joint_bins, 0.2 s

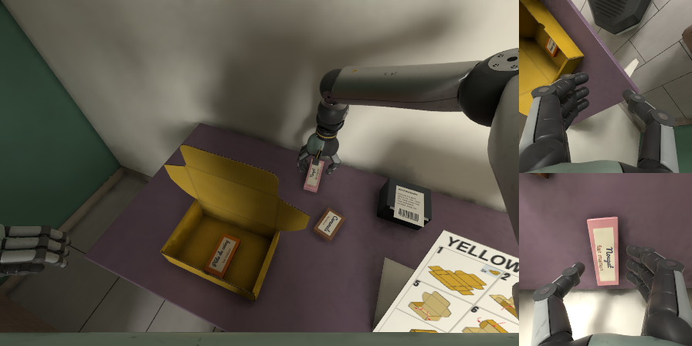R joints 98 20 -125 72 -62 17 73, 623 -189 50, -1 -1 -100, 34 94 -1, 62, tips 0 -41 145, 23 39 147, 0 39 147, -23 39 147. L joints 76 118 -76 134 -70 25 40, 275 416 191, 14 -40 -91, -30 86 -42, 50, tips 0 35 145, 23 -33 147, 0 -33 146, -23 -33 146. Torso joints 717. Base. Head 0 52. Camera 129 2 657, 61 0 -79, 0 -100 0

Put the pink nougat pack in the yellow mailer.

120 126 127 122 133 125 126 127 128 128 128 128 128 128 128 128 128 128 128 128 128 128 128 128 128 128 128 100 128 128 128 128 128 128 128 128 128 128 128 128 128 128 128 128 128 128
